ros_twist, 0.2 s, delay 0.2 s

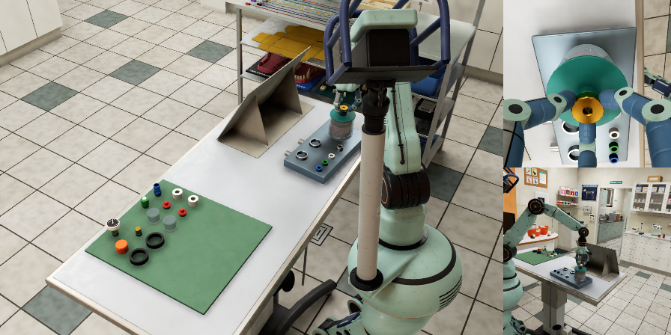R 422 -270 154, -1 0 -100, -92 39 1, 26, tips 0 -21 146, 19 11 146, -17 10 146. Base. Camera -574 1036 1225, 58 -50 -64, -66 -75 0

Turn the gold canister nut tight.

twist: {linear: {x: -0.004, y: -0.001, z: 0.002}, angular: {x: 0.00, y: 0.00, z: 1.95}}
gripper: {position: 0.034}
thumb: {thumb_x: 0.000, thumb_y: -0.019, thumb_z: 0.001}
index: {index_x: 0.011, index_y: 0.003, index_z: 0.002}
middle: {middle_x: -0.011, middle_y: 0.002, middle_z: 0.002}
cmd_vel: {linear: {x: 0.000, y: 0.000}, angular: {z: 0.00}}
